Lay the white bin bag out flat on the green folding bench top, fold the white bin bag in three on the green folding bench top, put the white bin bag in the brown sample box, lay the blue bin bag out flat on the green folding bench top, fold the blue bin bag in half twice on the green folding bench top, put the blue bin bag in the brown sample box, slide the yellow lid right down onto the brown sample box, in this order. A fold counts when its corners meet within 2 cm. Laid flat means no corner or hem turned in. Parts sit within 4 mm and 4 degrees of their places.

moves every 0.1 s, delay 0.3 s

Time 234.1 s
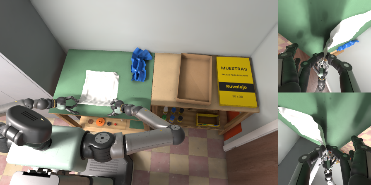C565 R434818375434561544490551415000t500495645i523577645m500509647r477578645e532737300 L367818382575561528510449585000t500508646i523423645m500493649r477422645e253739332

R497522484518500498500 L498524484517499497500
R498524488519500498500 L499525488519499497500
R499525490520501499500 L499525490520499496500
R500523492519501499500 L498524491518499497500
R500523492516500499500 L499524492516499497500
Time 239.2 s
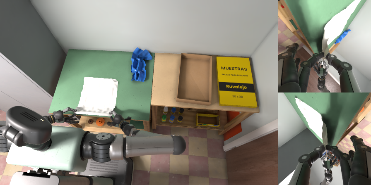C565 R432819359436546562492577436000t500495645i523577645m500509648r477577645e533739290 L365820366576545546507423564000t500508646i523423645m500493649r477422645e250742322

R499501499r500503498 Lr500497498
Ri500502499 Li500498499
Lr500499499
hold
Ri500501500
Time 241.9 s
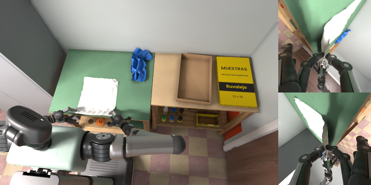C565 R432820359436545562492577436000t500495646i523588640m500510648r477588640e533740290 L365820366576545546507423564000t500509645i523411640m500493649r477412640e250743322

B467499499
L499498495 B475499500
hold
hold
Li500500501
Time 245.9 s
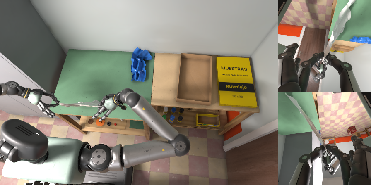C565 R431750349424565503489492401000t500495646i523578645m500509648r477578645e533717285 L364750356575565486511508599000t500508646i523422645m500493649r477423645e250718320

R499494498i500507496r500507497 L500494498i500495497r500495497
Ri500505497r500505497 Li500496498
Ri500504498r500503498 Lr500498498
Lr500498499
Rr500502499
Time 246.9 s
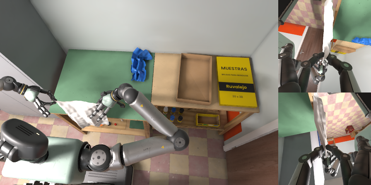C565 R431743348425566499488486402000t500495646i523588640m500509648r477588640e532715290 L364743356573566482511514598000t500509646i523412640m500493649r477412640e252716324

hold
hold
hold
hold
hold
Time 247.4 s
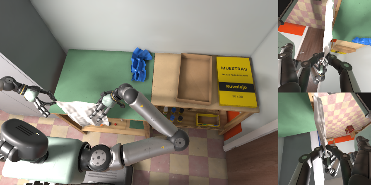C565 R431743348425566499488486402000t500495646i523588640m500509648r477588640e532715290 L364743356573566482511514598000t500509646i523412640m500493649r477412640e252716324

hold
hold
hold
hold
hold
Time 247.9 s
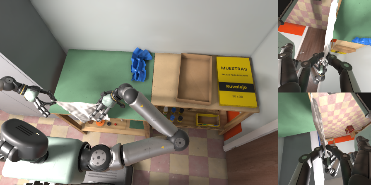C565 R431743348425566499488486402000t500495646i523588640m500509648r477588640e532715290 L364743356573566482511514598000t500509646i523412640m500493649r477412640e252716324

hold
hold
hold
hold
hold
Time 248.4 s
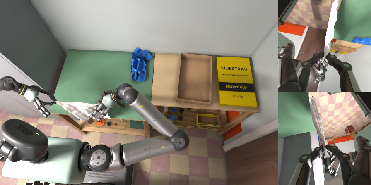C565 R431743348425566499488486402000t500495646i523588640m500509648r477588640e532715290 L364743356573566482511514598000t500509646i523412640m500493649r477412640e252716324

L499500499
R500501499 L499501499
R500504499 L500504499
R500508499 L500508498
R500515499 L500515498500500501500
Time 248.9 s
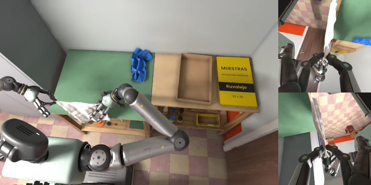C565 R431743348425566499488486402000t500495646i523588640m500509648r477588640e532715290 L364743356573566482511514598000t500509646i523412640m500493649r477412640e252716324

R499522499500499499500 L500522499
R499527499499499499500 L500526500499500501500
R500529499499500499500 L500529500
R500530499 L500530499500500501500
R500531499499500499500 L500531498500500502500
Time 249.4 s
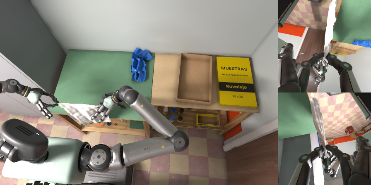C565 R431749348426567499489486402000t500495646i523588640m500509648r477588640e533717290 L364750355572567482511514598000t500509646i523412640m500493649r477412640e252718324

R500530499499500498500 L500530498
R500530499 L500531499500500502500
R500530499499500499500 L499530500
R500530499499500499500 L499529500499500501500
R500530499 L500530499499500501500
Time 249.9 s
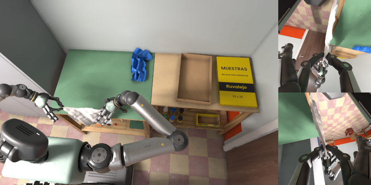C565 R431768348427568497489484402000t500495646i523588640m500509648r477588640e532721291 L364768355571568481511516598000t500509646i523412640m500493649r477412640e252723324

R500530500500500499500 L500531499e503507506
R500530500499500499500 L500531500500500501500
R500531500e498506509 L500530500499499501500
R500530500499500500500e497507508 L500530500
R500529500 L500530499
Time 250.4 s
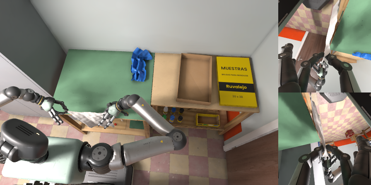C565 R431785348428569496489483402000t500495646i523588640m500509648r477588640e532726293 L364786356569569480512517598000t500509646i523412640m500493649r477412640e253727326

R500530500499501500500 L500530500499500500500
R501531500 L499531500
R501529503499500500500 L500529503499500501500
R501526506 L501527506
R501523511499500499500 L502523511499500500500
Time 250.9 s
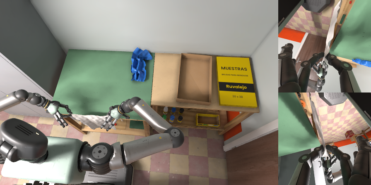C565 R431803349428569494489480403000t500495646i523588640m500509648r477588640e530731296 L364803356569569478511520597000t500509646i523412640m500493649r477412640e255733328

R502519517499500500500 L502519516499500500500
R502517520498500500500 L502517520499500501500
R503515522 L503515522499500501500
R503511524e491503520 L503511524
R503508524 L504508525
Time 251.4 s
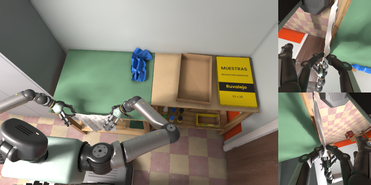C565 R432816355428569492490478403000t500495646i523588640m500509648r477588640e527738303 L365816363569569476511522597000t500509646i523412640m500493649r477412640e260739334

R503504526501501499500 L503505526501499500500
R503501526502501499500 L503501526503500500500
R503500527503500499500 L503499527504500501500
R503499528503500499500 L504499527503500501500e516497517
R503499528503500499500 L504500527503500500500e516497516
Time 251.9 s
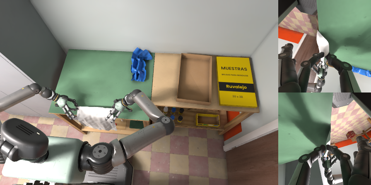C565 R433822369428569492489478403000t500495646i523588640m500509648r477588640e521740313 L366822377568569476511522597000t500509646i523412640m500493649r477412640e268743342

R504499528503500499500 L504500528503500500500
R504499526503500499500 L503499527503499500500
R503499527503500499500 L503498527503500500500
R503498526503500499500 L504498526504500501500
R503498526503500498500 L504498526504500501500
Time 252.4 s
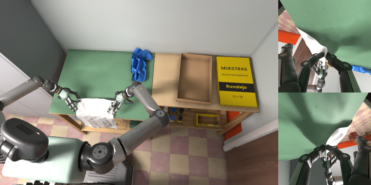C565 R435822385429570496489483402000t500495646i523588640m500509648r477588640e516740322 L368822393568570480511517598000t500509646i523412640m500493649r477412640e276743350

R503497525504500497500 L503498525504500501500
R502496525504500497500 L503497525504500502500
R503496525504500498500 L503496524504500502500
R503496525504500498500 L504496525505500502500
R503497524504501497500 L504497524505500502500
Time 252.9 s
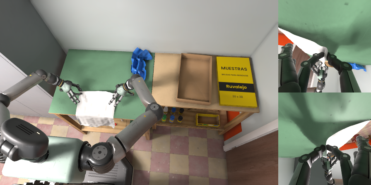C565 R437821400431573500489489401000t500495646i523588640m500509648r477588640e509739331 L370822408567573484511511599000t500509646i523412640m500493649r477412640e285741357

R502496525504501497500 L504496524505499501500
R502496524504500497500 L503496524504499501500
R502495524504500497500 L503496524504500502500
R503496522504500498500 L503496523505500502500
R503496522505500498500 L503495522505500501500
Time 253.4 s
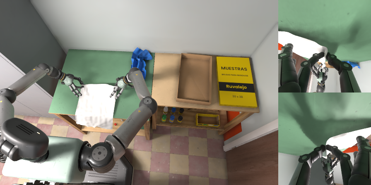C565 R438820415435576505489497401000t500495646i523588640m500509648r477588640e501737339 L372820422565575491511503599000t500509646i523412640m500493649r477412640e294739363

R502495521505501498500 L503495521505500501500
R502495520504501497500 L503495520505500501500
R502496519504500497500 L503495519505499502500
R501495519505500498500 L503495519505499502500
R502495518505500498500 L502496518505500501500
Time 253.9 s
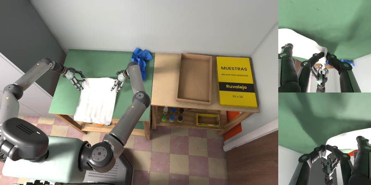C565 R440818427437577510489504401000t500495646i523588640m500509648r477588640e491734346 L373818435563577496511496599000t500509646i523412640m500493649r477412640e305736368

R502496515504501498500 L502496515505500501500
R501497510 L502497510
R500498505502500499500 L501497505502499500500
R500498502
R500498499 L499499498
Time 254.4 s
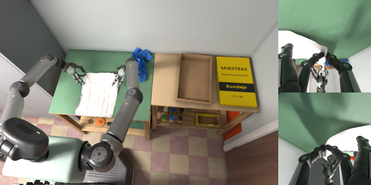C565 R441817439441579517489513401000t500495646i523588640m500510648r477588640e482733352 L374817447561579503511487598000t500508646i523412640m500493649r477412640e316734371

hold
hold
hold
hold
R499499496 L500499496
R499499495 L500499495
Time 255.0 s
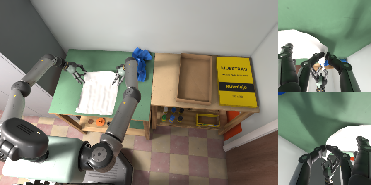C565 R441816441441579518489514402000t500495646i523588640m500510648r477588640e479732353 L375816448561579505511486598000t500508646i523412640m500493649r477412640e318733371

hold
L500498496500501500500
L500498497
hold
hold
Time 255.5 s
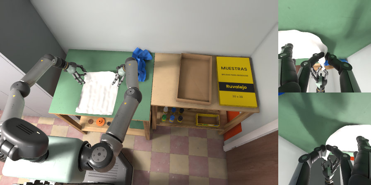C565 R441816440441579518489514402000t500495646i523588640m500510648r477588640e481732352 L375816447561579505511486598000t500508646i523412640m500493649r477412640e317734371

hold
hold
hold
hold
hold
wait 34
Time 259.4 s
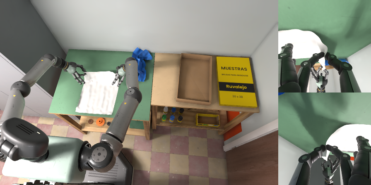C565 R441816440441579518489514402000t500495646i523588640m500510648r477588640e480733352 L375816448561579504511486598000t500508646i523412640m500493649r477412640e317733371

hold
hold
hold
hold
hold
hold
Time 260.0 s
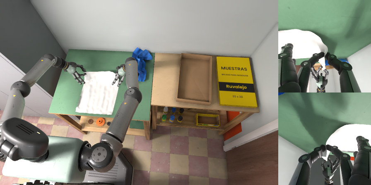C565 R441816440441579518489514402000t500495646i523588640m500510648r477588640e480733352 L375816448561579504511486598000t500508646i523412640m500493649r477412640e317733371

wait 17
R500498497
R499496494 L499496494
R498492490499500501500 L498493490499500499500
R497486483499501502500 L496486484498500499500
R496481476499501502500 L495480478498501498500
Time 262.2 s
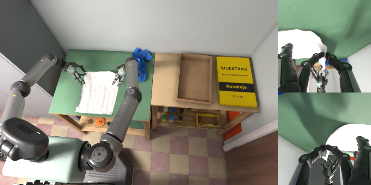C565 R441816440441579518489514402000t500495646i523588640m500510648r477588640e481732352 L375816448561579504511486598000t500508646i523412640m500493649r477412640e317733371

R496477472498500503500 L494476475498501497500
R495474470498500503500 L493475473497502497500
R495474470498500503500t500507497i500499501m500488495r500499501 L493475472497502497500
R495475471498500504500t500508497i500497502m500487495r500497502 L494475473497501497500t500493497i500501500m500513494r500501501
R495475471497500504500t500509496i500495503m500486494r500494503 L494474473497501497500t500492496i500502501m500515493r500503501
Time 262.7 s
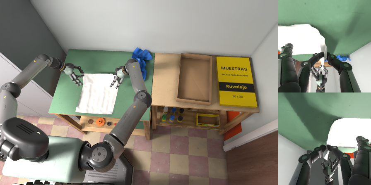C565 R440809431439577517487512401000t500495646i523588640m500510648r477588640e495730345 L373808439563577502512488599000t500508646i523412640m500493649r477412640e302731368

R496474470497500503500i500494503m500484493 L494473472497502498500t500491496i500504502m500516492r500504502
R496473471498500503500t500510495i500495503m500483492r500494503e517492482 L494474472496501498500i500506503m500517492r500504502
R496474471498500503500t500511495i500495502r500495502e516491484 L495473473497501498500t500490495i500506503m500518491r500506503
R495474472497499503500i500496502m500483492r500496502 L495474472497501498500t500489495i500505503m500519490r500506503
R495474472497499503500 L495474472497500498500i500504502
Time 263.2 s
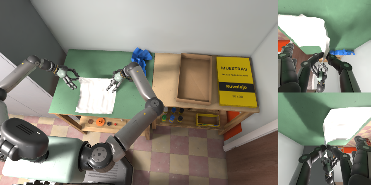C565 R437794415435574514486507401000t500495646i523584642m500509648r477583642e510728333 L370794424567574496514493599000t500508646i523414641m500493649r477415641e286728361

R495475472498500502500 L494475472497500498500m500519491r500503501e482492488
R495479472498500502500t500509496i500499500m500485494r500499501 L494478472497501499500r500502501e485491489
R496485471t500508496m500486494 L495485471498501499500
R496493470499499501500t500509496m500485494 L495493471
R495500470499499501500m500486494 L495500470499500499500
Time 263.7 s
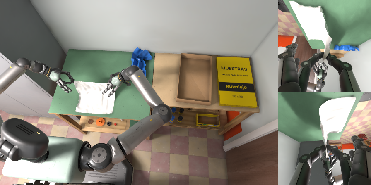C565 R435780400431572512485502401000t500495646i523578645m500509648r477579645e518724323 L367780409569572492513498599000t500508646i523421645m500493649r477421644e274724352

R494504470t500508497i500502500m500487495r500501499 L494503470
R495505472t500507497i500502499m500489495r500502499 L495505471
R496505475t500506497i500505498m500490496r500505497 L496505475t500492497m500515493
R497504481i500506497r500507497 L497503482t500494498i500497499m500512495r500497499
R498502488i500506497r500507497 L498501489i500494497r500494497
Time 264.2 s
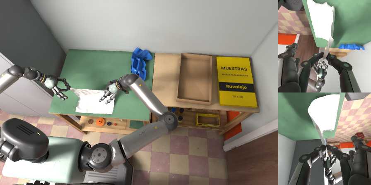C565 R432777384430571510486500401000t500495646i523578645m500509648r477578645e525724313 L365777393570571491513500599000t500508646i523422645m500493649r477422645e264725343

Ri500505497r500505497 L499501494i500493496r500493496
Li500494497r500494497
Li500496498r500495497
Rr500502499 Li500497498
R500499498
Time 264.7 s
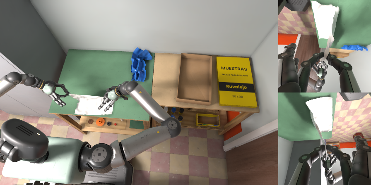C565 R431779375430571510486500401000t500495646i523585641m500510648r477586641e527725307 L363779385570571491514500599000t500508646i523417643m500493649r477417643e260726337

Ri500501500
R500500499 L500499500
R500500500 L500499501
hold
Ri500501499
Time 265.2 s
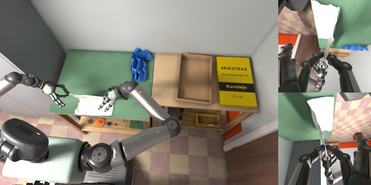C565 R431779375430571510486500401000t500495646i523588640m500510648r477588640e527725307 L363779385570571490514500599000t500508646i523413640m500493649r477413640e260726337

hold
hold
Ri500499500
Lr500499500
hold
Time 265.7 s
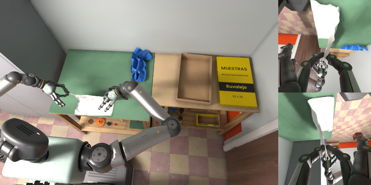C565 R431779376430571510486500401000t500495646i523589640m500510648r477588640e527726307 L363779385570571490514500599000t500508646i523412640m500493649r477412640e260726338

hold
hold
hold
hold
hold
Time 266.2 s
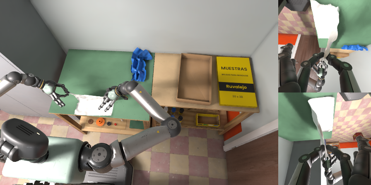C565 R431779376430571510486500401000t500495646i523588640m500510648r477588640e527726307 L363779385570571490514500599000t500508646i523412640m500493649r477411640e260726338

hold
hold
hold
hold
hold
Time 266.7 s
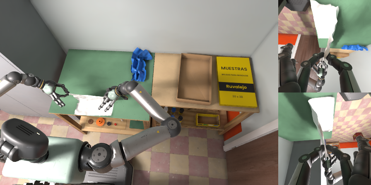C565 R431779376430571510486500401000t500495646i523588640m500510648r477588640e527726307 L363779385570571490514500599000t500508646i523412640m500493649r477411640e260726338

hold
hold
hold
hold
hold
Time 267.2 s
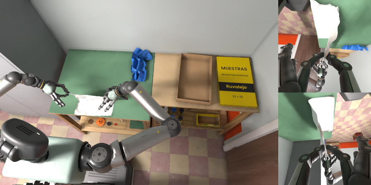C565 R431779376430571510486500401000t500495646i523588640m500510648r477588640e527726307 L363779385570571490514500599000t500508646i523412640m500493649r477411640e260726338

hold
hold
hold
hold
hold
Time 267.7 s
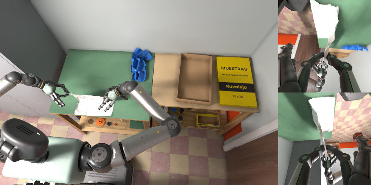C565 R431779376430571510486500401000t500495646i523588640m500510648r477588640e527726307 L363779385570571490514500599000t500508646i523412640m500493649r477411640e260726338

hold
hold
hold
hold
hold
hold
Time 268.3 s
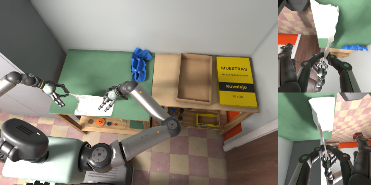C565 R431779376430571510486500401000t500495646i523588640m500510648r477588640e527726307 L363779385570571490514500599000t500508646i523412640m500493649r477411640e260726338

hold
hold
hold
hold
hold
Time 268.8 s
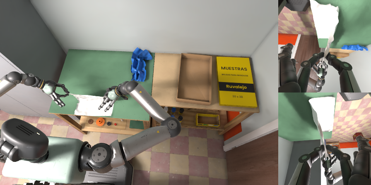C565 R431779376430571510486500401000t500495646i523588640m500510648r477588640e527726307 L363779385570571490514500599000t500508646i523412640m500493649r477411640e260726338

hold
hold
hold
hold
hold
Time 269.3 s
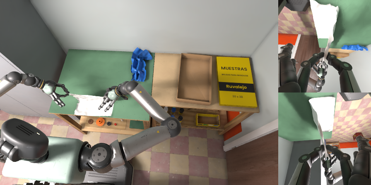C565 R431779376430571510486500401000t500495646i523588640m500510648r477588640e527726307 L363779385570571490514500599000t500508646i523412640m500493649r477411640e260726338

hold
hold
hold
hold
hold
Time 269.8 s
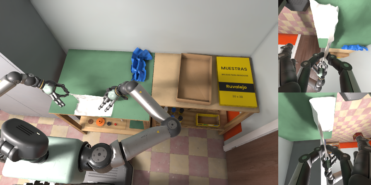C565 R431779376430571510486500401000t500495646i523588640m500510648r477588640e527726307 L363779385570571490514500599000t500508646i523412640m500493649r477411640e260726338

hold
hold
hold
hold
hold
